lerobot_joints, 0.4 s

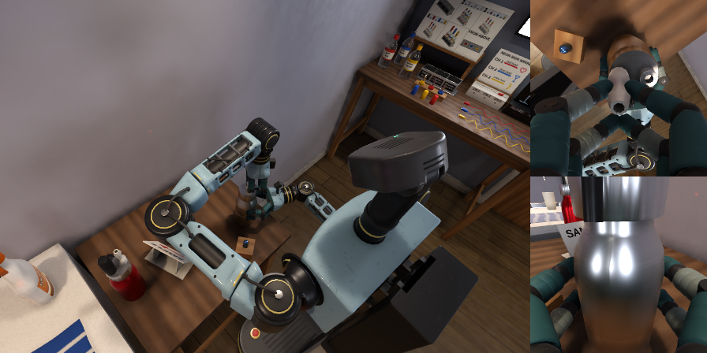R joints -15 -6 -6 112 -106 66 -170, 415 22 93, 37 93 -8, 93 -37 0, 66, tips 19 -41 131, 19 42 131, -19 42 131, -19 -42 131. L joints 92 21 -78 105 95 -102 -127, 392 18 228, 0 0 -100, 85 -53 0, 8, tips 19 12 130, 19 -12 131, -19 -5 129, -19 7 128. Torso joints 740. Base. Camera 1 401 951, 43 -46 -77, -63 -77 11
{"right_j1.pos": -14.6, "right_j2.pos": -6.4, "right_j3.pos": -5.9, "right_j4.pos": 111.7, "right_j5.pos": -106.2, "right_j6.pos": 66.2, "right_j7.pos": -169.8, "right_grip.pos": 59, "right_thumb_x.pos": 18.5, "right_thumb_y.pos": -40.8, "right_thumb_z.pos": 130.6, "right_index_x.pos": 18.6, "right_index_y.pos": 41.7, "right_index_z.pos": 131.0, "right_middle_x.pos": -18.6, "right_middle_y.pos": 42.1, "right_middle_z.pos": 131.2, "right_ring_x.pos": -18.6, "right_ring_y.pos": -41.6, "right_ring_z.pos": 131.2, "left_j1.pos": 92.1, "left_j2.pos": 21.3, "left_j3.pos": -78.0, "left_j4.pos": 105.1, "left_j5.pos": 95.3, "left_j6.pos": -102.0, "left_j7.pos": -127.3, "left_grip.pos": 7, "left_thumb_x.pos": 18.8, "left_thumb_y.pos": 12.3, "left_thumb_z.pos": 129.9, "left_index_x.pos": 18.6, "left_index_y.pos": -12.0, "left_index_z.pos": 130.9, "left_middle_x.pos": -18.6, "left_middle_y.pos": -4.6, "left_middle_z.pos": 128.6, "left_ring_x.pos": -18.6, "left_ring_y.pos": 6.6, "left_ring_z.pos": 128.3, "t1.pos": 740.4, "forward.pos": 0.0, "left.pos": 0.0, "turn_left.pos": 0.0}

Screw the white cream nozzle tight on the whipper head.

{"right_j1.pos": -14.6, "right_j2.pos": -6.4, "right_j3.pos": -5.9, "right_j4.pos": 111.4, "right_j5.pos": -106.2, "right_j6.pos": 66.2, "right_j7.pos": -170.0, "right_grip.pos": 46, "right_thumb_x.pos": 17.8, "right_thumb_y.pos": -14.6, "right_thumb_z.pos": 126.4, "right_index_x.pos": 19.6, "right_index_y.pos": 3.1, "right_index_z.pos": 121.3, "right_middle_x.pos": -17.6, "right_middle_y.pos": 2.5, "right_middle_z.pos": 121.3, "right_ring_x.pos": -17.6, "right_ring_y.pos": -3.5, "right_ring_z.pos": 122.2, "left_j1.pos": 92.1, "left_j2.pos": 21.3, "left_j3.pos": -78.0, "left_j4.pos": 105.0, "left_j5.pos": 95.2, "left_j6.pos": -101.9, "left_j7.pos": -127.2, "left_grip.pos": 21, "left_thumb_x.pos": 18.8, "left_thumb_y.pos": 21.7, "left_thumb_z.pos": 130.1, "left_index_x.pos": 18.6, "left_index_y.pos": -21.1, "left_index_z.pos": 130.3, "left_middle_x.pos": -18.6, "left_middle_y.pos": -17.2, "left_middle_z.pos": 130.0, "left_ring_x.pos": -18.6, "left_ring_y.pos": 17.3, "left_ring_z.pos": 129.7, "t1.pos": 740.1, "forward.pos": -0.1, "left.pos": -0.1, "turn_left.pos": 0.0}
